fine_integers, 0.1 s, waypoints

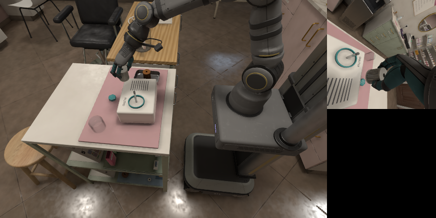R 553 -3 202, 26 -18 -95, 56 83 0, 33, tips 12 17 104, 20 62 105, 6 63 105. Base. Camera 346 464 619, 7 -59 -80, -99 -10 -1
55311,-292,20189,8341,27041,-1320,3310,1220,1714,10429,2046,6235,10530,565,6334,10540,0,0,0

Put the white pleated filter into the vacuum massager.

50873,4617,20956,8693,27067,-1334,1813,1388,2914,10232,1888,5652,10435,546,5717,10398,4,6,0
